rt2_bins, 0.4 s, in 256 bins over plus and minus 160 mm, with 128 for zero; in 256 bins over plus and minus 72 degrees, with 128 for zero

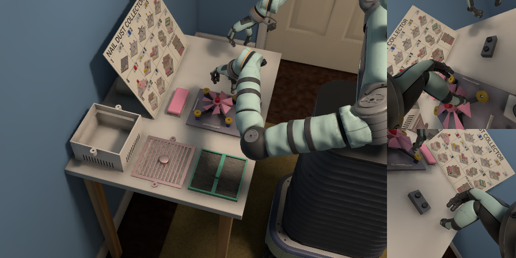R 495 -279 97, 0 0 -100, 96 29 0, 30, tips 13 18 104, 20 60 105, 5 60 105. L 499 -55 91, -1 0 -100, -88 47 1, 61, tips 13 -3 104, 20 -76 105, 5 -76 106. Base. Camera 324 983 1166, 16 -60 -78, -96 -27 1

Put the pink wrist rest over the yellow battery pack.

0 128 128 128 128 128 128 161 128 128 128 128 128 128 128 128 128 205 153 130 128 128 155 60 128 128 128 128 128 128 128 128 128 128 128 128
